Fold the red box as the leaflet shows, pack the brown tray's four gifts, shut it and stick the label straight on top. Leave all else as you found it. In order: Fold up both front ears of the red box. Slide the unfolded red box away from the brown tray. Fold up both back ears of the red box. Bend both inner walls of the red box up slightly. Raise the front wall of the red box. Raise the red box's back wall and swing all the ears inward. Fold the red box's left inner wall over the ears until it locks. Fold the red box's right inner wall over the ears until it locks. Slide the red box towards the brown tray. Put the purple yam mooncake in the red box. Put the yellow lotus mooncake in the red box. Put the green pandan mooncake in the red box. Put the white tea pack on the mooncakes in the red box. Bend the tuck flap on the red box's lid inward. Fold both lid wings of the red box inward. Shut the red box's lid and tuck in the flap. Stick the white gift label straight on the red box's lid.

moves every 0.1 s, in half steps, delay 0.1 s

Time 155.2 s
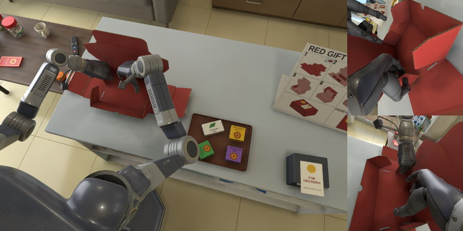C567 R446708373487599493428496570055t515499624i515595625m506543574r490540566l478539560e499689296 L413729395509594534403501524000t517464605i520449605m506455562r490457556l478458551e345702326

R516480487487524523500
R514482490486524525500
R514484490486522527500
R512488490487520527500
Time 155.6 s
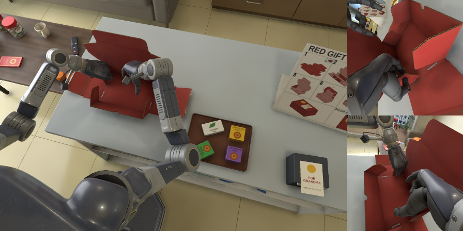C567 R449702370465593487447492584055t515499624i515595625m506543574r490540566l478539560e499694290 L413729395509594534403501524000t517464605i520449605m506455562r490457556l478458551e345701326

R512488490487520527500
R512492490489520528500
R512494490491520529500e492524465
R513496488492520531500
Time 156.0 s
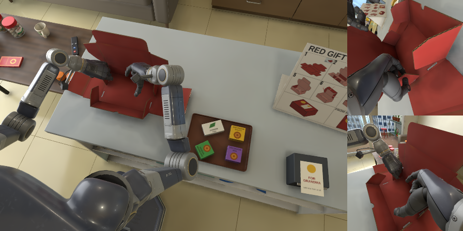C567 R451699367444582487462489592055t515499624i515595625m506543574r490540566l478539560e498699283 L413729395509594534403501524000t517464605i520449605m506455562r490457556l478458551e345701326

R514500486493520529500
R513504483495520530500
R513508482499520532500
R512512479501520530500
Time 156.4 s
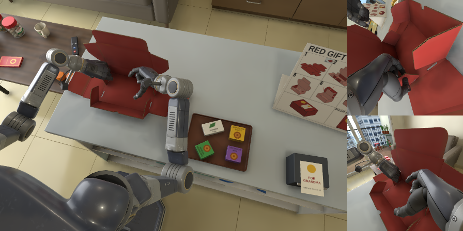C567 R453698365428569493478487597055t515499624i515595625m506543574r490540566l478539560e494704276 L413729395509594534403501524000t517464605i520449605m506455562r490457556l478458551e345701326

R512514479501520530500
R512516479503518531500
R512518479503518531500
R510520478503520531500
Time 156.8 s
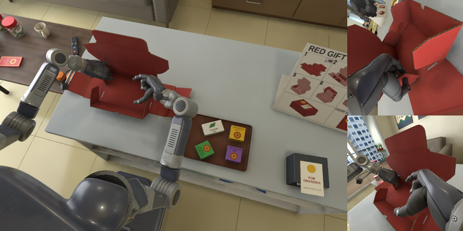C567 R456700360413549506496482598055t515499624i515595625m506543574r490540566l478539560e482712265 L413729395509594534403501524000t517464605i520449605m506455562r490457556l478458551e345701326

R510522478503520531500
R510526480504518529500
R512534481502518529500
R513544483501516526500
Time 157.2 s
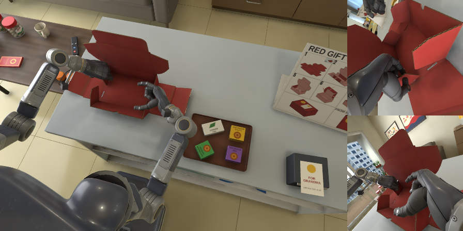C567 R458704356406528520515481597055t515499624i515595625m506543574r490540566l478539560e467716255 L413729395509594534403501524000t517464605i520449605m506455562r490457556l478458551e345701326

R515550495503512520500
R513546516
R512534535499502502500
R512518547493500502500
